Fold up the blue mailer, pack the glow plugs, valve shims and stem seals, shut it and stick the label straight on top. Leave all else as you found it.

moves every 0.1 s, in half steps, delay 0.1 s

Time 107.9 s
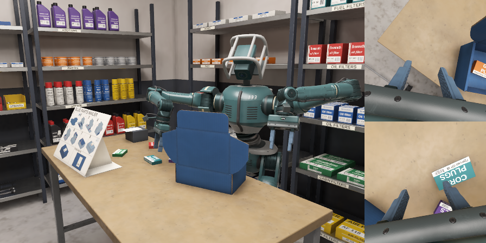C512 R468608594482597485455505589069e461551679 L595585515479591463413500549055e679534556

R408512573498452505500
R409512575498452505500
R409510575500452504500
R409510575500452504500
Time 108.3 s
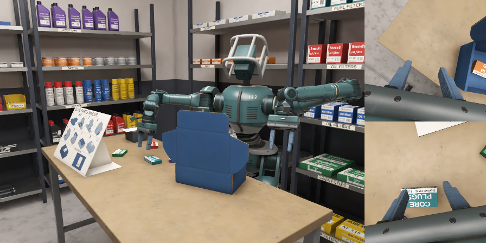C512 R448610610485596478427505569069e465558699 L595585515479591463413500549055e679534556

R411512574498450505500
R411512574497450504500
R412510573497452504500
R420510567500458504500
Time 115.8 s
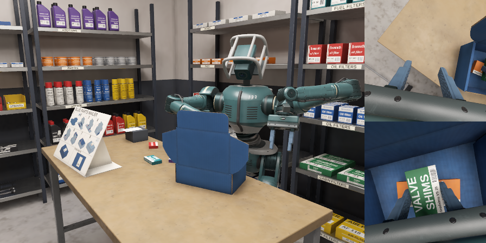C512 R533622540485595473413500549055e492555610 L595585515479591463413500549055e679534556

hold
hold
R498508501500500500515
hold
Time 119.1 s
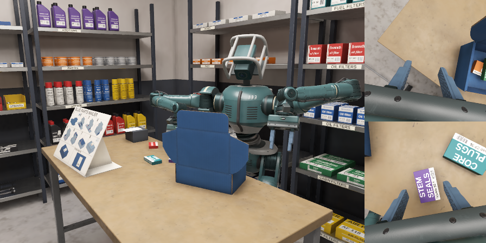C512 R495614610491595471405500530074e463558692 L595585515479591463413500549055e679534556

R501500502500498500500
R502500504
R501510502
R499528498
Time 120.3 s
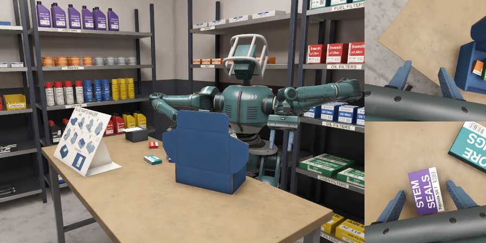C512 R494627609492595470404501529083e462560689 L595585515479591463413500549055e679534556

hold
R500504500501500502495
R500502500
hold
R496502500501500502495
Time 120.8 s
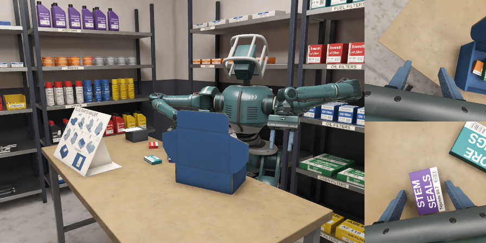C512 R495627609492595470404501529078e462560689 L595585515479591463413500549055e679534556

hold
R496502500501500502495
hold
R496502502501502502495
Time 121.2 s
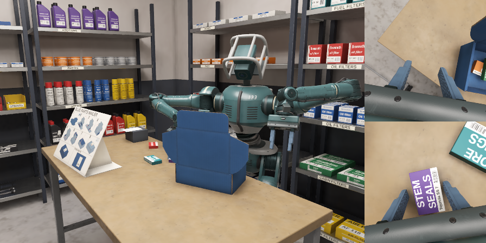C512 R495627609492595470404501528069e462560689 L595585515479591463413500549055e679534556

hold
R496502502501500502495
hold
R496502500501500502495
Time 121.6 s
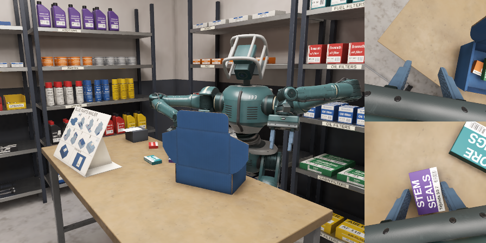C512 R495627609492595470404501529061e462560689 L595585515479591463413500549055e679534556

hold
R497502499501502502495
hold
R497502499500500500495
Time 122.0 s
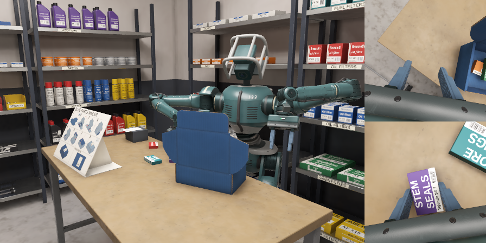C512 R495627609492595471404500529052e462560689 L595585515479591463413500549055e679534556

hold
R498502501501500502495
hold
R498502501500500500495
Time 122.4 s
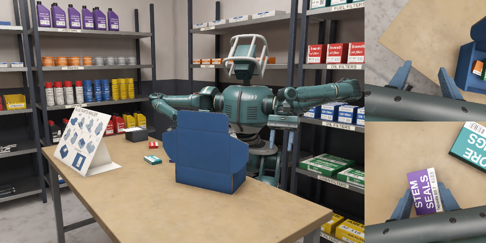C512 R495627609491595471404500529049e462560689 L595585515479591463413500549055e679534556

hold
hold
R498484501
R502464495
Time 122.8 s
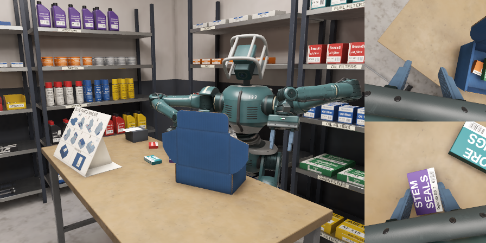C512 R494626609492595471404500529049e462560690 L595585515479591463413500549055e679534556

R518440467498502501500
R535430440500506500500e489462413
R545434416500508500500
R551440406500510500500
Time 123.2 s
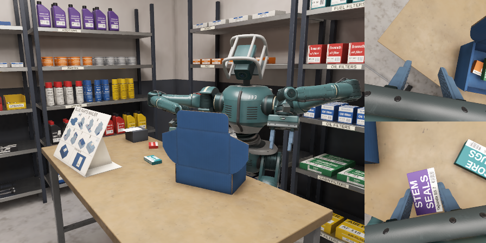C512 R500613598490595471405500532049e460553674 L595585515479591463413500549055e679534556

R554446402500510500500
R554450402500508500500
R556458399498508501500
R558468398497508499500e549468386
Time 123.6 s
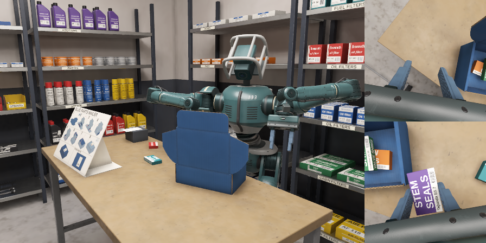C512 R512602577488595472408500539049e466546647 L595585515479591463413500549055e679534556

R559486395499510498500
R558498393500510500500
R560506392498510501500
R557510396498508501500
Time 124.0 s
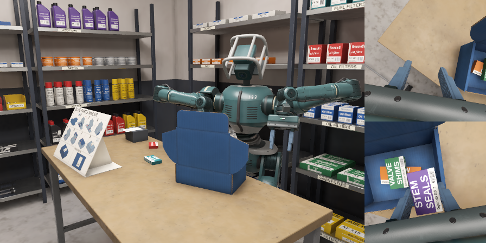C512 R525601555486595474411500545049e480543624 L595585515479591463413500549055e679534556

R550534411498508501500
R538560431497506499500
R521572459
R506564485
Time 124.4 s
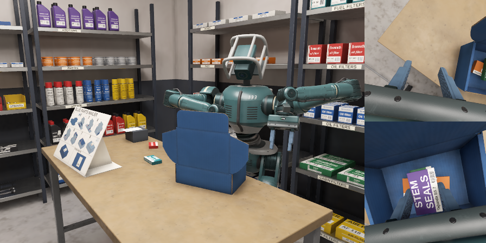C512 R534611540485595474413500549049e492550611 L595585515479591463413500549055e679534556

R497548499
R496532502
R498516501
hold
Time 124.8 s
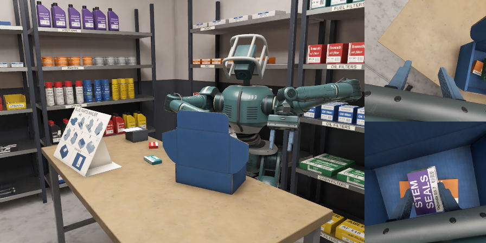C512 R533618540485595473413501549049e491553611 L595585515479591463413500549055e679534556

hold
R498506501501500502515 L484490495499514507485
L467476490497530515500
L452464487493546524500
R502502499 L439456485490556528500
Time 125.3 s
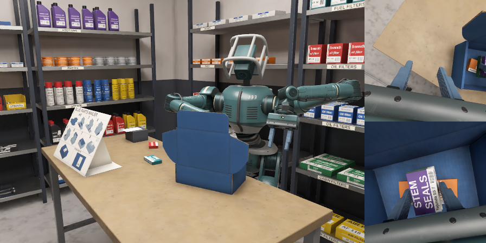C512 R533617540485595473413500549063e492553610 L591582514468588465421495561042e680537557

R502478499 L433450486490562531500
R498450501 L434448488490562531500
R482424512498500501500 L437448489490564533500
R461420528496500502500 L438448491490564533500
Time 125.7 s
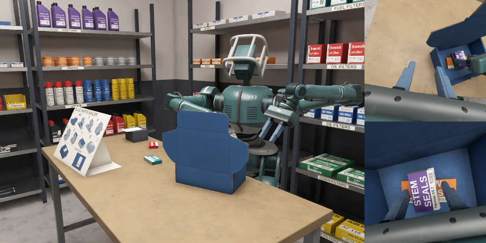C512 R533611540485595473413500549064e490549612 L577571511437575480457487589040e678541554

R435448547493500504500e441466562 L437448493490564531500
R419484560489500506500e429484578 L440448494490564531500
R418504563489500506500e432496580 L441446496489564534500
R430508555491500505500 L444448494490562533500
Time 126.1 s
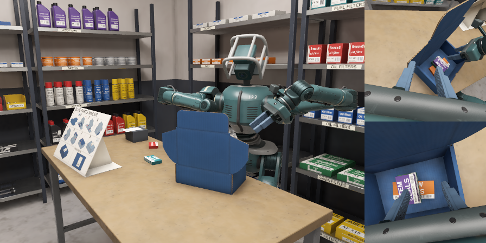C512 R519602551482593467413500549064e477544627 L565560510419558510505489599040e666545546

R449506540 L451452495490556528500
R466506525496500502500 L460460497490546524500
R482504512 L471470497493534517500
L482480496496524514500
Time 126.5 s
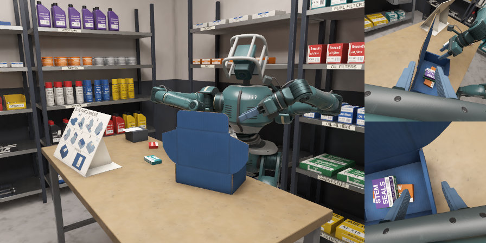C512 R509603558480591463413501549064e471545636 L555550509418543538542501591040e646547541

L492492498
L497498499
hold
L502500499500500500500
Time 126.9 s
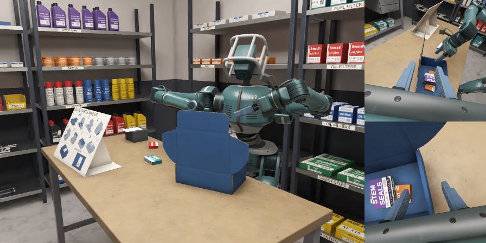C512 R508603558480591463413501549064e471545636 L553549509420540544549504587040e642547541

hold
hold
R500500500500500500476 L485506506
R500502500 L470512512502500499500
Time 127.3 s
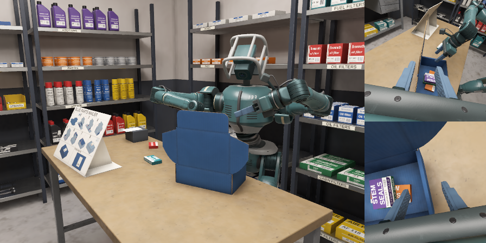C512 R508603558480591463413501549064e471545636 L553549508420540544549504587040e642547541

R498518501 L454520520
R499538503 L445526525502500499500
R499552503 L447526524504500498500e477502499
R499554503500502500500 L454522520
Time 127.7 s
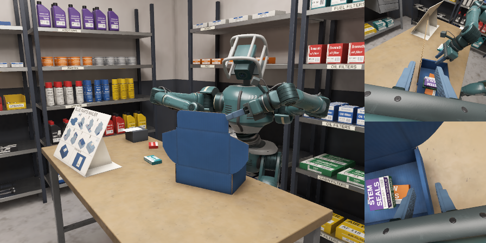C512 R508608559480591463413501549040e470549636 L544553513420540544549502587040e638549541

R500546504 L466514514
R499530503 L478510510
R499516503 L490504503500500500500
hold
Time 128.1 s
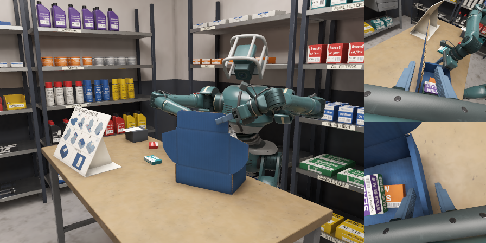C512 R508617559480591463413501550040e470552635 L537556516420540545549501587040e635549541

R500500500 L500500500
hold
R500500500500500500460 L500500500500500500460
hold
hold
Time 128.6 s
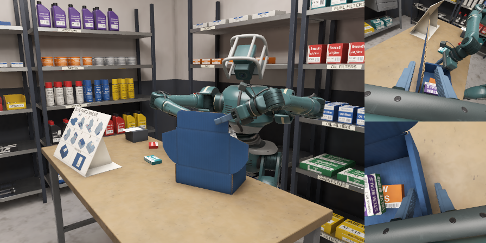C512 R508617559479591463413501550029e470552635 L537556516420540545549501587031e635549541

hold
hold
hold
hold
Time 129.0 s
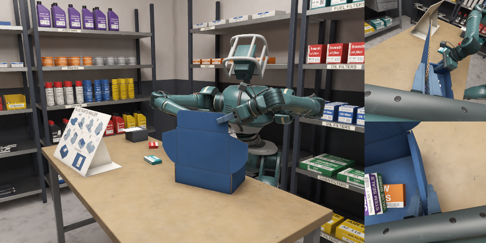C512 R508617559480591463413501550009e470552635 L537556516420540545549501587003e635549541

hold
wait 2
L501500502498500501500
L507500512484502509500
L513502525467502518500
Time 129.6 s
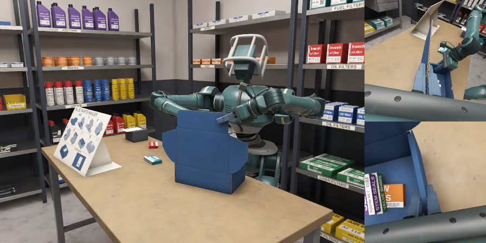C512 R508617559480591463413501550009e470552635 L537556517419540543549505587002e637550541

L517504527454502525500
L514508522449502528500
L512510518447502529500
L511514517446502530500
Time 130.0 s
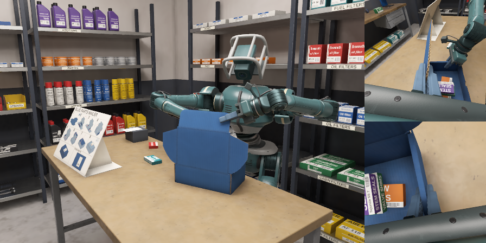C512 R508617559480591463413501550009e470552635 L540557522412537530545543578002e652554541

R500500500501500502500 L510516515447502532500
L509518513447502532500
L507522512447502532500e541536512
L506524511447502532500e534546513
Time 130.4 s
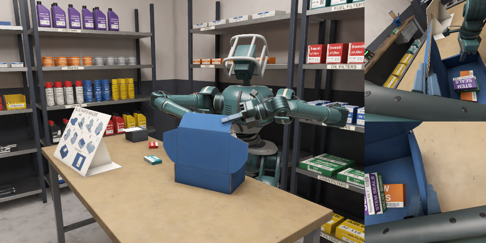C512 R508617559479591463413500550009e470552635 L542560525405525517530578554002e663561544

L505526509447502529500e525552512
L504526507447504529500
L503528505447504529500
L500528504449502528500
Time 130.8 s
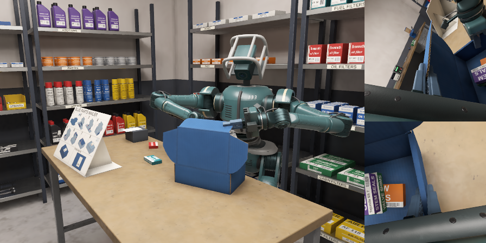C512 R508617559479591463413500550009e470552635 L544564527401509510511597520002e667573547

L499526503458502523500
L498522501468502517500
L497514499481502508500
L499510498
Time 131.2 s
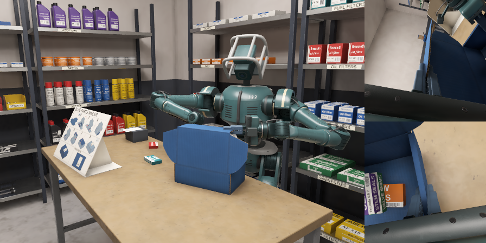C512 R508617559479591463413500550009e470552635 L544567527401497510497600496002e666585549

hold
hold
R499500498500500500531 L503496496524502485538
L509484495548502471500
L522470486561500462500
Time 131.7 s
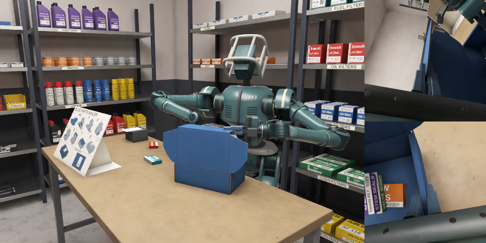C512 R508617559479591463413500550014e470552635 L544566527401502510503600507012e668578548

L536464478567498459500e516408491
L555456468566498462500e514416497
L565454464559498463500e512434500
L548470462542492456500
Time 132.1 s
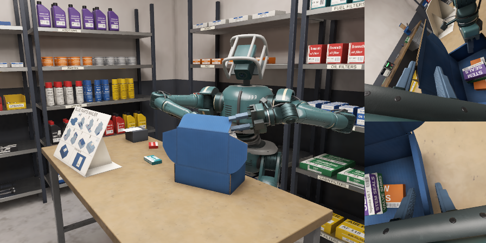C512 R508617559479591463413500550040e470552635 L553558522404523516528582550040e671561547

R500496500 L525488459528484446500
R500474500 L512502455520478437500
R500446500500498500500 L513508452522476431500
R496416502502492499500e497456520 L517516452522476428500
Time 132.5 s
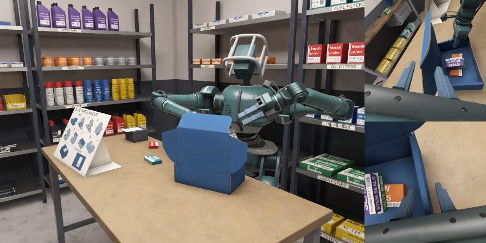C512 R508613559479591463413500550040e470550636 L559556513419556514549553570040e661546544

R491396505504482495500 L520526453522476428500
R481388508506468490500 L519530460519478435500
R474390512507454487500 L515528469516482446500
R469394515507442487500 L511522478512486459500
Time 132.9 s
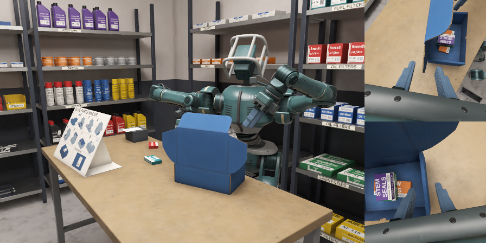C512 R505592560490592463406503534040e468542645 L563561504452586515553515584040e639536544

R469400515507434487500 L507516485508492473500
R464414506506430490500 L502508492504496486500
R460428494503428494500
R460450481500428500500 L500502500
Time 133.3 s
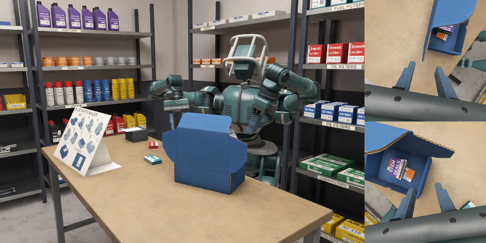C512 R498571562514594468401510487040e467540648 L564564501466593518549501587040e631534545

R459468470495428503500
R457482462489426506500
R456494458488430507500
R460498460489438508500
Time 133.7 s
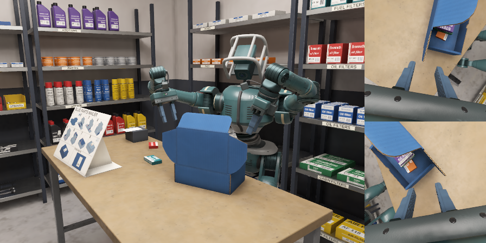C512 R489565556527593475421507439040e471541638 L564564501466593517549502587040e631535545

R466498466490446508500
R475498475494460506500
R481500483495474503500
R491500491496486502500
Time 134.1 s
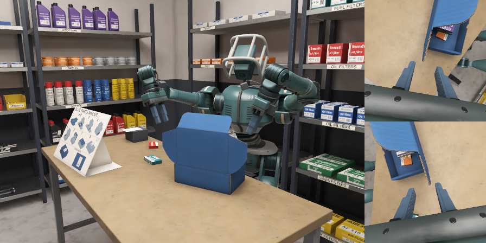C512 R483564549532593480447500415040e476541629 L564564501466593517549502587040e631535545

hold
hold
hold
R503512496 L494512501
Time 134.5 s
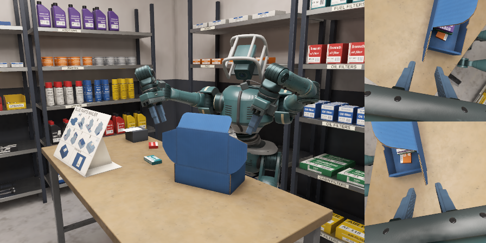C512 R482564549532593480451499413040e477541629 L564564501466593517549502587040e631535545

R508526493 L488526502
R511542492502502499500 L482542505501500497500
R514550488 L479550507
R512550489 L479550507502502499500e496514497
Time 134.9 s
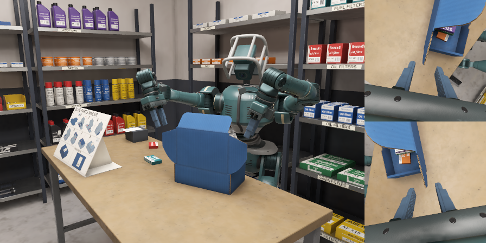C512 R484570547532593481450499414040e476544629 L561570502467593518549501587040e630538544

R511542492 L482544505
R509530495502502499500 L488530502
R507520496 L490520503
R503510496500500500500
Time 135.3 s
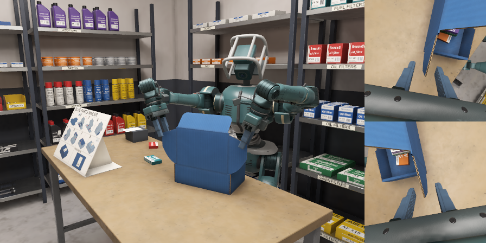C512 R486579546532593481449500414040e475548628 L558578503468593519550500587040e630540543

L498504501
R500500500
hold
R500500500500500500460 L500500500500500500460
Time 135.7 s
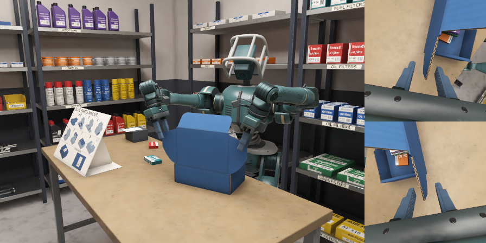C512 R486579545532593481449500414040e475548628 L557579503467593519550500587040e630540543

hold
hold
hold
hold
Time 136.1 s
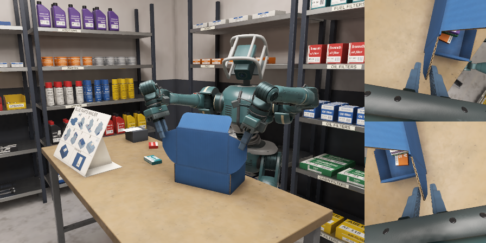C512 R486579545532593481449500414011e475548628 L557579503467593519550500587010e630540543

hold
hold
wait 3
R501500502500502500500 L500500500500498500500
R504500507500514500500e489492517 L503500505500486500500
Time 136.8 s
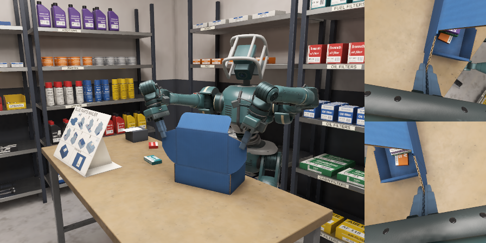C512 R486579545532593481449500414002e475548629 L557579503467593519550500587002e630540543

R508500511498526501500 L506500511498474501500
R513500516498540501500 L510500518496460502500
R518500520498550501500 L509502525496448502500
R522500520496556502500 L508502527497444504500
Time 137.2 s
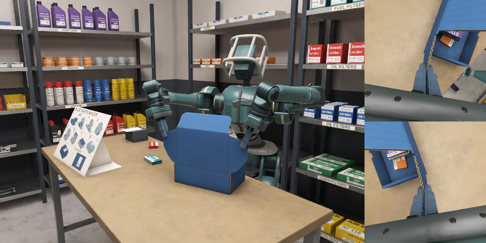C512 R488579548527593473431499427002e470547637 L558579506463593510530502595002e641538543

R524500519496558502500 L506502528497442504500
R524500514497558499500 L502502529497442504500
R525500512497558499500 L499502528499442503500
R526500511497558499500 L497502527499442503500e512466514
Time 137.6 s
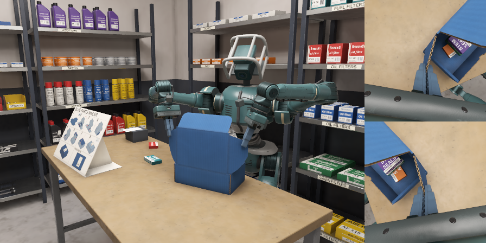C512 R493580552513592462408497461002e467545645 L559580512460591492488503599002e651534546

R527500508497556499500 L496502525497444504500
R526500506496558497500 L491502525497442504500
R527502503496558497500 L490502524497442504500
R527502499496558497500 L487502523497444504500
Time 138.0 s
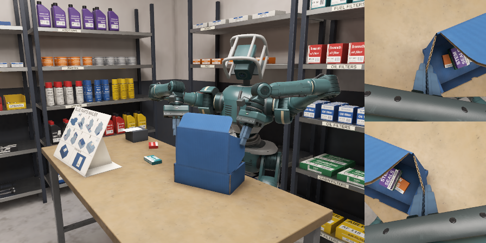C512 R499580553496590457400497502002e468541643 L558580518464590476449503586002e650527548

R526500497495558498500 L486502521498444505500
R525500495495558498500e527474462 L485502518498442505500
R524500494496556497500e529474461 L484502516498444505500e450466516
R519500492496548497500 L486500512498452505500
